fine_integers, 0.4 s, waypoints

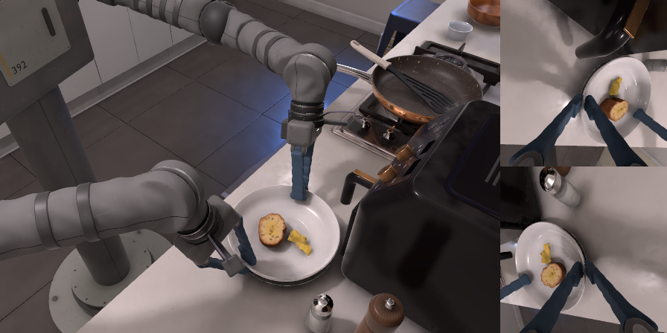R 689 -158 946, 29 30 -91, -26 -89 -38, 3. L 718 38 949, 15 -37 -92, 4 -92 38, 4. Camera 875 -500 1598, -31 62 -72, 89 45 0
68919,-15815,94636,-27292,4497,-3513,284,71835,3823,94858,27497,1008,1950,371

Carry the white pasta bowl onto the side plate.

69066,-15835,94409,-27300,4522,-3600,44,71903,3887,94412,27523,751,2017,4
